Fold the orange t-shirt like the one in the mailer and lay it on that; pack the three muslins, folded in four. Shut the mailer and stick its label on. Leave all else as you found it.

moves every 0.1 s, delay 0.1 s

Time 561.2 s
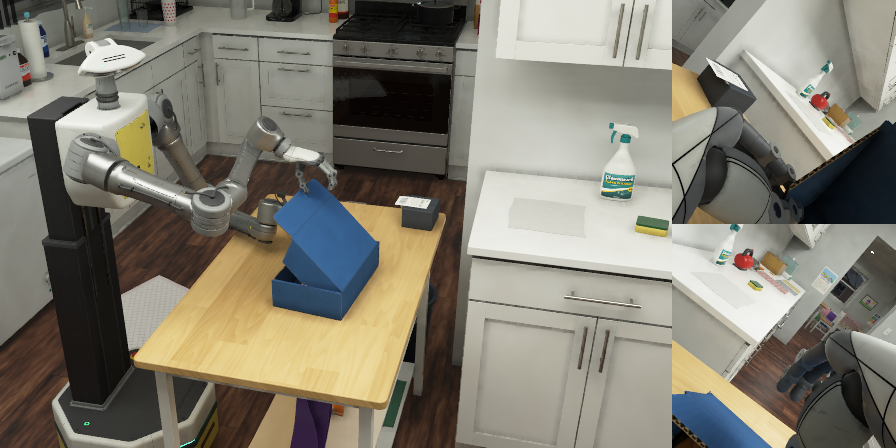C527 R485741778527596495594472482062t512513634i525591636m506591635r488592631e414727706 L499783800570516430430500429001t516462635i524444635m506445635r488450631e381795870

R493510502500500498500 Lt500488496
R493511502t499495500 Lt500486495i499507497m500507496r500501499
R494512502500500498500t499494500 Lt501484495
R495514501499500498500t499493500 Lt501483495i499508497
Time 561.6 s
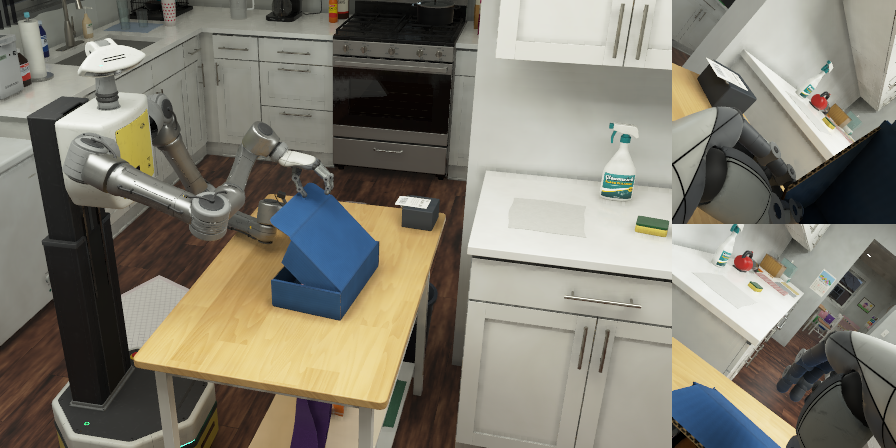C527 R482745779529595495594470482061t513514633i525591636m506591635r488592631e413730706 L499783800570516430430500429000t517462634i525445635m507445634r488450630e381795869

R495514501499500498500t499492500 Lt501484495
R496514501 Lt501484495
R497514500500500498500t499492501 Lt501483495
R497514499t499492501 Lt501483495
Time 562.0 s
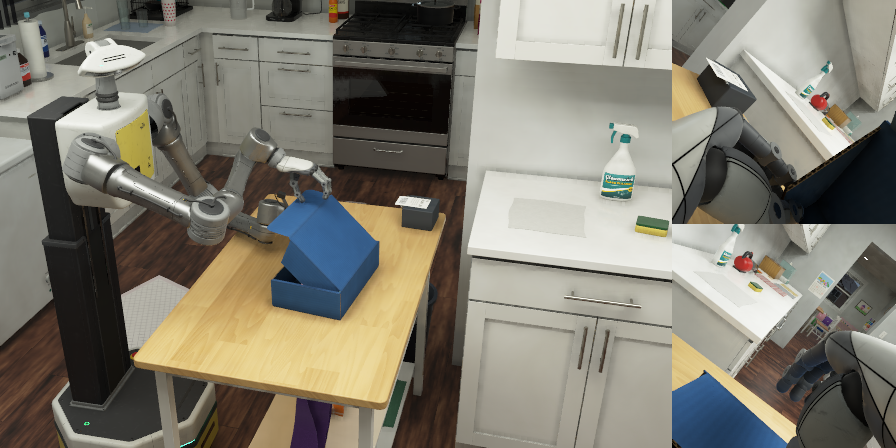C527 R481749779531595494593469482062t512512634i525591636m506591635r488592631e412733706 L499783799570515430430500429000t517462634i525445635m507445634r488450630e381795869

R498513499499500497500t499492500 Lt501483495i498507497
R498511499e497505497 Lt501483495
R498510500t499492500e498503497 Lt501483495
R499507500 Lt501483495
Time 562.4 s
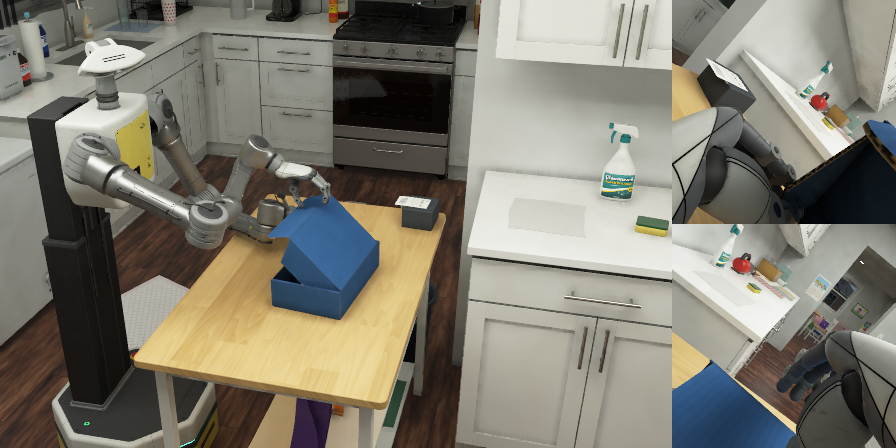C527 R481753779533594494593466483066t512509634i525591636m506591635r488592631e411735705 L499783799570515431430501429000t517462635i525445635m507445634r488450630e381795869

R499504499500500499500 Lt501483495
Lt501483494
Lt501483494
Rt500497500 Lt501483494
R499503500 Lt501483495
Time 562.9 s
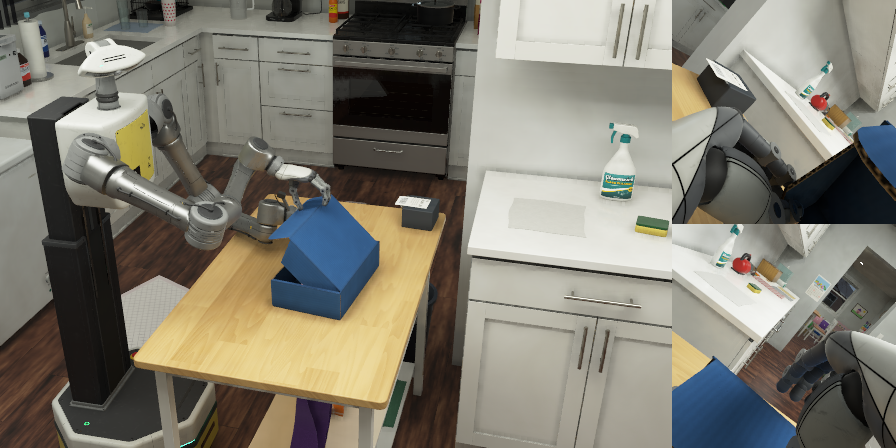C527 R481753779533594494592466482067t511507634i525591636m506591635r488592631e411735705 L499783799570515431430500429000t517461634i525445635m507445634r488450630e381795869

R500505499t500499500 Lt501483495
R500508499499500498500t500499499 Lt501483495
R501509498499500497500t500500499 Lt501483494
R502510497499500497500 Lt501483494
